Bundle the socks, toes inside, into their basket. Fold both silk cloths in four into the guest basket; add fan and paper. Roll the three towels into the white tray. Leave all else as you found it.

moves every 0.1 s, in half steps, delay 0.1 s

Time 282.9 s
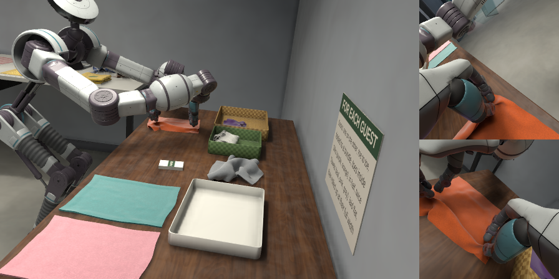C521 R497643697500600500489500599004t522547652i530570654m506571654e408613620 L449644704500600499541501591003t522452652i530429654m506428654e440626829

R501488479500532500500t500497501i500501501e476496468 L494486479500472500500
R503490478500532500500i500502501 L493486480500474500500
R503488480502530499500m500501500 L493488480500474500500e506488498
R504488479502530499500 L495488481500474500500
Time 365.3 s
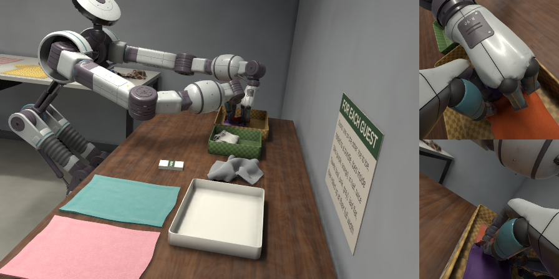C521 R543644739505594533514467593000t521547654i530565654m505563655e443612642 L562644736505594534515465592000t522455654i530436655m506436655e478593804

hold
R500500500
hold
hold
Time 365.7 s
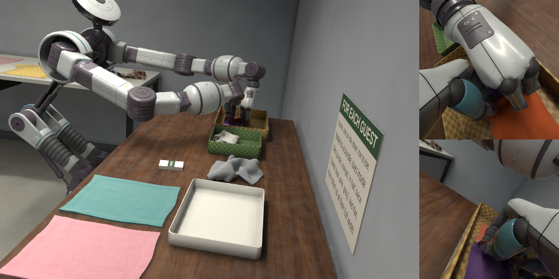C521 R542645737505594533515467593000t521547654i530565654m505563655e442612641 L562645734505594534515465592000t522455654i530436655m506436655e478594803

Rt501516495i499491497 Li499513495m500506497
Rt501510496i499496498m501499497 Lt501488495i499506497m500500498
Rt500498499i499507500m501510499 Lt500500498i500494499m500491499
Rt500489499i500514500m501512498 Lt499509499i500485500m500487500
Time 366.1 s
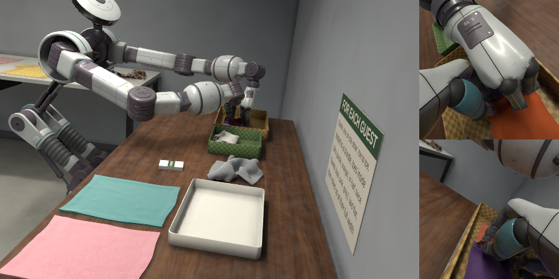C521 R542645737505594533515467593000t521547653i530566654m505564655e442612641 L562645733505594534515465593000t522455654i530435655m506435655e478594803

Rt500487500i500514500m501515500 Lt499511500i500481501m500485500
Rm500511501 Li500487500
Rt500496500m500506501 Lt500504500i500496499m500495500
Rt500499500i500501500 Li500501499m500499500
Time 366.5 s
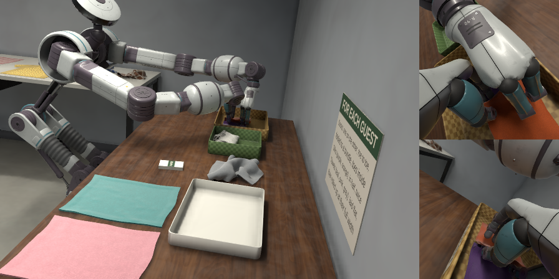C521 R542645737505594533515467593024t521536653i530580654m506580654e442612641 L562645734505594534515465593025t521464653i530418655m506419654e478594803

hold
Ri500499500 Li500501500
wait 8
R500492497 L500492497
R499484496 L499484496
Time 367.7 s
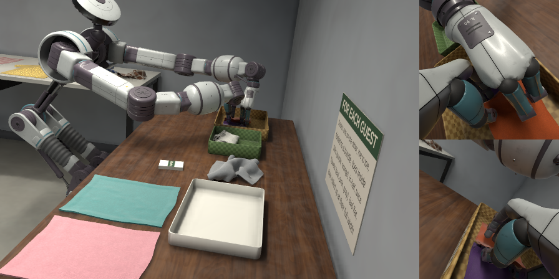C521 R542645737505594533515467593025t521535653i530580654m506581655e442612641 L562645734505594534515465592025t521464653i530420654m506419654e478594803

R498478494 L499478496
R498480494 L498478494
R500480493 L498480494
R500478493 L500480493
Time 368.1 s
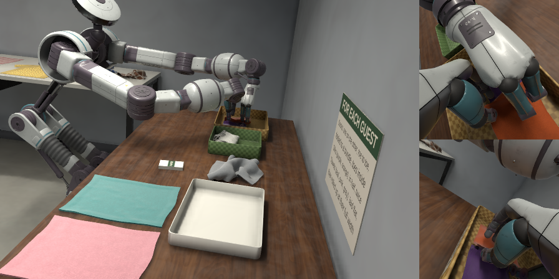C521 R542641736505594533515467593025t521535653i530580654m506581655e442611640 L561641732506594534515465593025t521464653i530420654m506419654e478592802

R498466491493500500500 L498468494493500500500e502484509
R496454491484500502500 L496454491484500502500e502484519
R494446492480500503500 L494446492480498503500
R494448492481500505500e510438500 L494448492481498505500
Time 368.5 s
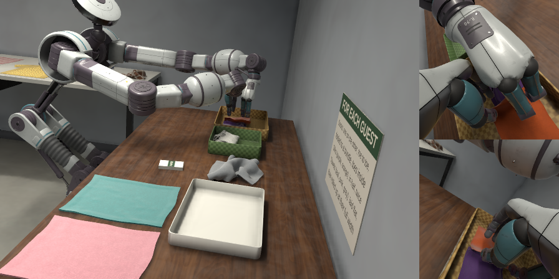C521 R541632734504597525515475596025t521535653i530580654m506581655e444603639 L561632730504596526515473595025t521464653i530420654m506419654e478589804

R496448488481500505500 L496450491481500505500
R497452487482500503500 L494454489482500503500
R498468494488500501500 L497472492488500501500
L499488498
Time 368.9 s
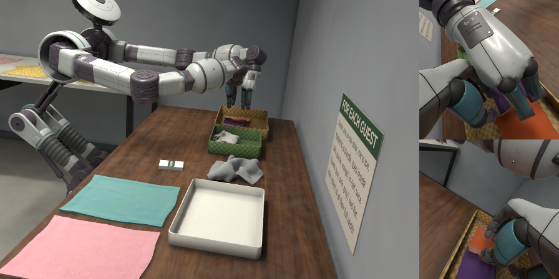C521 R540623731502599514515486598025t521535653i530580654m506581655e446592640 L560623728502599515515485598025t521464653i530420654m506419654e478588807

R500500500
hold
hold
hold
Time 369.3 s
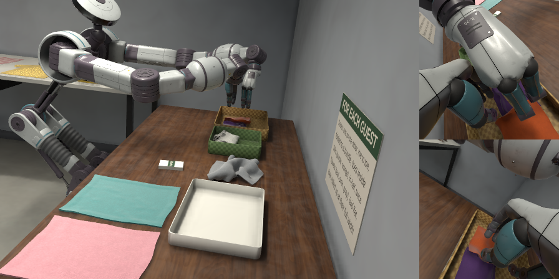C521 R540623731502599513515487598025t521535653i530580654m506581655e446592640 L560623728502599515516485598025t521464653i530420654m506419654e478588807

R487494470496500501500t500496500i500505500m500504500 L499494531494488499500t500504500i500496500m500496500
R477490437490500503500t500492500i500508500m500508500e477480460 L499490564487474500500t500508500i500492500m500493500
R472486418487500503500t500489500i500511500m500511500e468476449 L497486588484466499500t500511500i500489500m500490500
R469484423487500503500t500491500i500509500m500509500e469478453 L494484585486468501500t500512500i500488500m500489500
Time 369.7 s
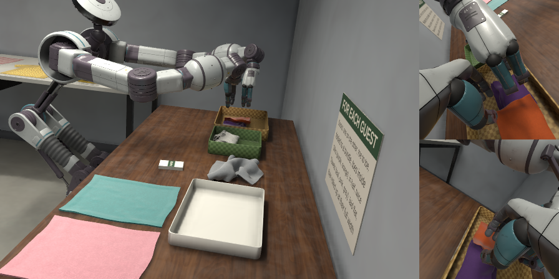C521 R536621721501600508516492598039t521529653i530587654m506588655e442589634 L559621738501600509501491600038t521471653i530413654m506413654e477592823

R471486419487500503500e468480454 L496486584486468501500t500512500i500489500m500489500
R472490418488500501500e469482456 L495488579486468501500t500512500i500489500m500489500
R484496419492500503500m500501500e472492463 L481496577490464500500t500511500i500489500m500489500
R496498425e479494473 L469496574496462501500t500511500i500489500m500488500
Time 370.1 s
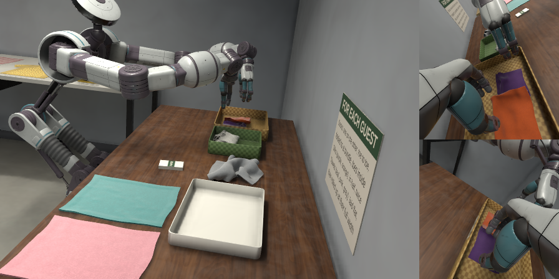C521 R531620706501600501516499599049t521523653i530593654m506593655e437587627 L558619752500600501481499598063t521484653i530401655m506401654e473596839

R501500426 L460500573498462501500t500511500i500489500m500488500e453508606
R501500426 L459500572498462501500t500512500i500489500m500488500e451502600
R500502424 L458502570500462500500t501512500i500489500m500489500
R501504426 L459500569500462500500t501512500i500489500m500489500
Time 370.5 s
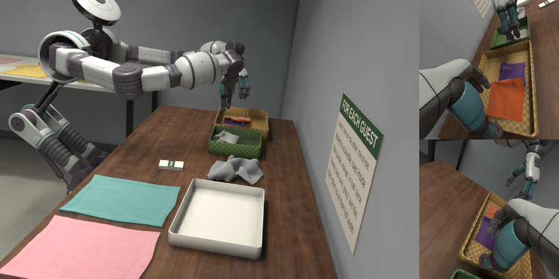C521 R531619689500600501516500599050t521523653i530593654m506593655e431587620 L549619769500600500452500588094t521499653i530385655m506384654e461598866

R501504426 L461498570498462501500t500511500i500490500m500490500
R501502426 L459500572500460503500t500507500i500493500m500493500
R501502426e485494484 L459502572501460502500
R501502429e486492485 L458500567501462502500
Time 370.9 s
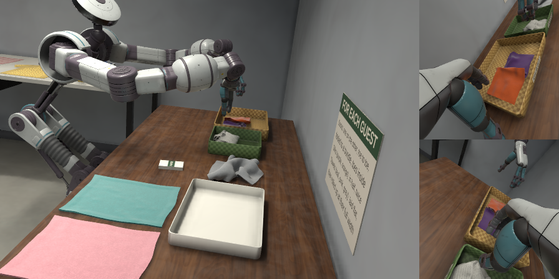C521 R531620676500600501516499599050t521523653i530593654m506593655e428587617 L542619781500600500432500573116t521510653i530374655m506375655e452598878

R503504432e489494489 L455500557500464500500
R507502440 L452504542500464500500
R509502446 L450506533500464500500
R507502447 L452506532501464502500
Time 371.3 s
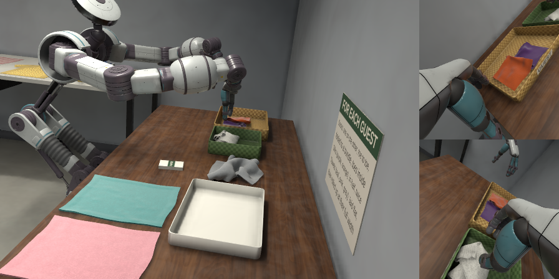C521 R532620663500600501516499599050t521523653i530593654m506593655e426587614 L532619792501600500415501552116t521510653i530374655m506374655e442597890

R509504446 L451506535501464502500e464488532
R509502446 L450504533501464502500e464486532
R507502447 L450504533501464502500e464488532
R507502447 L450506533501466502500
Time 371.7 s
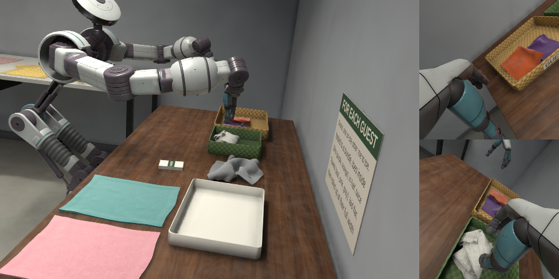C521 R534621650500600501516499599050t521523653i530593654m506593655e426586614 L521621800501600500403501525116t521510653i530374655m506374655e432594899

R507502447 L450504533501466502500
R508502448 L453504531501466502500
R504502466 L469502519500478500500
hold
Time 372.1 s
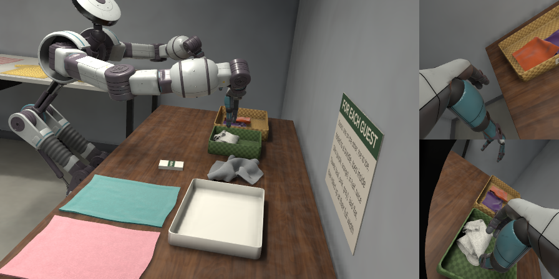C521 R535621641500600501516499599050t521523653i530593654m506593655e427586615 L512621805501600500400501505116t521510653i530374655m506374655e427594903

L500502500501500502500
hold
hold
B500499500
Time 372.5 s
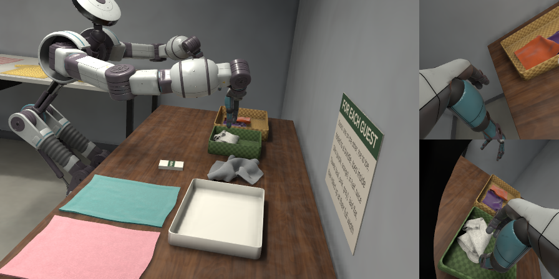C521 R535622640500600500516500599050t521523653i530593654m506593655e427586615 L512622806500600500400500503116t521510653i530374655m506374655e427594903

B500498500
B500496500
B500494500
B500493500
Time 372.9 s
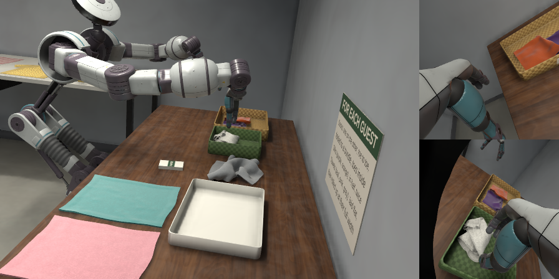C521 R535622639500600500516500599050t521523653i530593654m506593655e427586614 L512622804500600500400500504116t521510653i530374655m506374655e427594902

B500491500
B500489500
B500488500
B500486500
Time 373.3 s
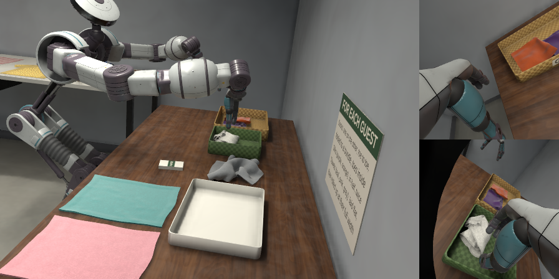C521 R534621635500600500516500599050t521523653i530593654m506593655e426586611 L511622801500600500400500504116t521510653i530374655m506374655e426594899

B500485499
B500483499
B500482500
B499480500
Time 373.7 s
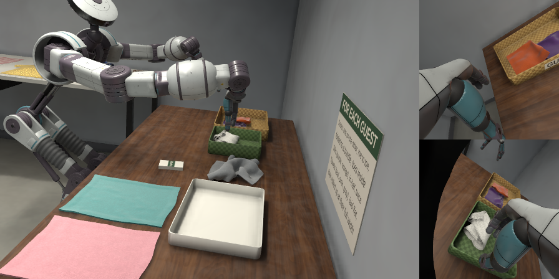C521 R533622628500600500516500599050t521523653i530593654m506593655e425586603 L510622793500600500400500504116t521510653i530374655m506374655e425594891

B499478500
B500477499
B500476500
B500474500
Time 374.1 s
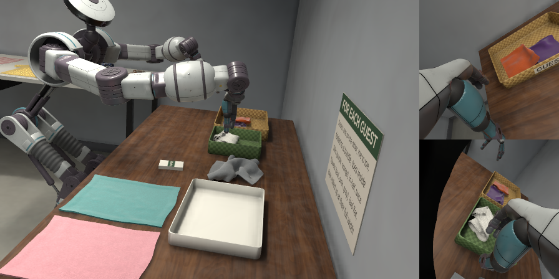C521 R531621618500600500516500599050t521523653i530593654m506593655e423586594 L509621784500600500400500504116t521510653i530374655m506374655e424594882

B500473500
B500471499
B500470499
B500469500
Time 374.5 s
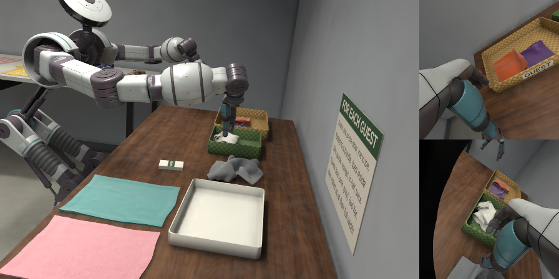C521 R529621608500600500516500599050t521523653i530593654m506593655e422586586 L507622774500600500400500504116t521510653i530374655m506374655e422594873

B500468500
B500467500
B500466499
B499465499
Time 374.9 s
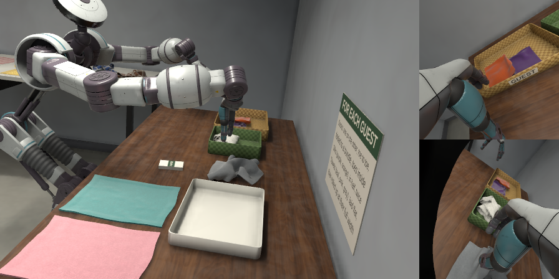C521 R527622595500600500516500599050t521523653i530593654m506593655e419586573 L505622761500600500400500504116t521510653i530374655m506374655e421594860

B499463499
B500462500
B500462500
B500461500
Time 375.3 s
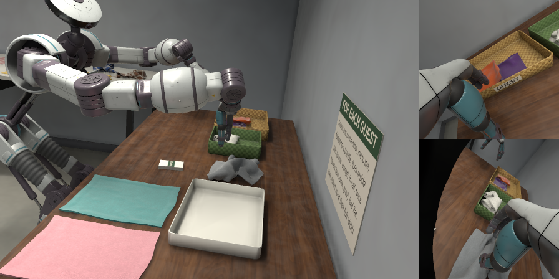C521 R524621578500600500517500599050t521523653i530593654m506593655e416586554 L502621744500600500400500504116t521510653i530374655m506374655e418594842

B500461499
B500460499
B500459499
B500458500
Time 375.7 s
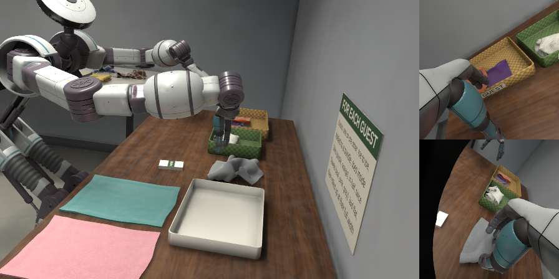C521 R522622564500600500517500599050t521523653i530593654m506593655e414586542 L500622729500600500400500505116t521510653i530374655m506374655e416594830

B499458500
B499457499
B500457499
B500456499
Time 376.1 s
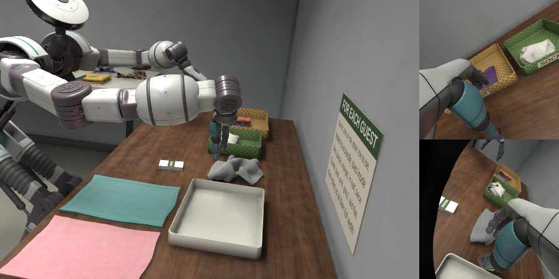C521 R519621546500600500517500599050t521523653i530593654m506593655e411586525 L497622712500600500400500505116t521510653i530374655m506374655e413594812

B500456500
L500500500 B500456499
B500456499
B499456499
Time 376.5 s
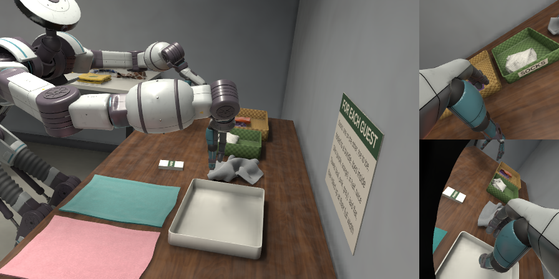C521 R515622526500600500517500599050t521523653i530593654m506593655e407586502 L494621692500600500400500505116t521510653i530374655m506374655e410594790

B499456500
B500456500
B500456500
B500456499
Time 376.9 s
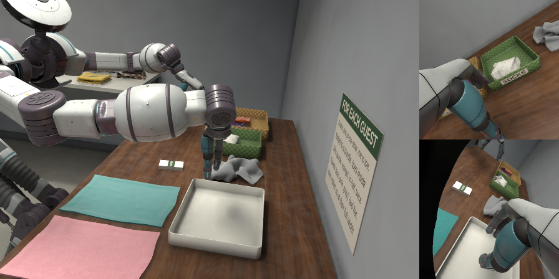C521 R512621508500600500517500599050t521523653i530593654m506593655e404586485 L491621674500600500400500505116t521510653i530374655m506374655e407593772

B500457499
B500457499
B500457500
B499457500
